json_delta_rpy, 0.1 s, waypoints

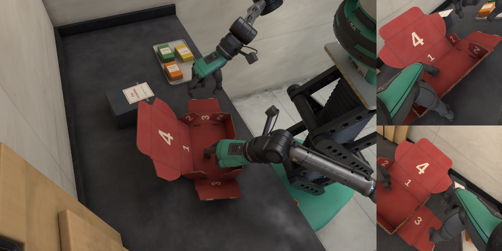R 491 -47 95, 9 12 -99, 98 17 11, 42, tips 16 7 121, 15 84 119, 6 44 74, -10 40 66, -21 39 59. L 451 152 20, -8 -23 -97, -93 36 -1, 96, tips 15 12 123, 24 -105 124, 6 -102 126, -10 -40 66, -21 -39 60. Base. Camera 632 571 743, -9 -61 -79, -99 15 0

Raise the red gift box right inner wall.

{"right": {"position": {"x": -12.9, "y": -18.3, "z": -20.0}, "rotation": {"roll": -2.5, "pitch": -1.2, "yaw": 6.4}, "grip": 0.31, "thumb": {"thumb_x": 0.5, "thumb_y": 8.0, "thumb_z": -12.3}, "index": {"index_x": 0.9, "index_y": -6.7, "index_z": -10.4}, "middle": {"middle_x": 0.0, "middle_y": -0.7, "middle_z": -0.6}, "ring": {"ring_x": -0.1, "ring_y": 0.0, "ring_z": 0.1}, "little": {"little_x": 0.5, "little_y": 0.1, "little_z": -0.9}}, "left": {"position": {"x": -5.8, "y": 0.2, "z": -13.6}, "rotation": {"roll": 0.8, "pitch": 3.5, "yaw": -0.1}, "grip": 0.89, "thumb": {"thumb_x": -0.4, "thumb_y": -0.5, "thumb_z": 0.7}, "index": {"index_x": 0.1, "index_y": -0.8, "index_z": 0.0}, "middle": {"middle_x": -2.0, "middle_y": 5.5, "middle_z": 2.0}, "ring": {"ring_x": 0.3, "ring_y": 0.1, "ring_z": -0.3}, "little": {"little_x": 0.3, "little_y": 0.0, "little_z": 0.1}}, "base": {"forward": -0.1, "left": 0.0, "turn_left": 0.0}}
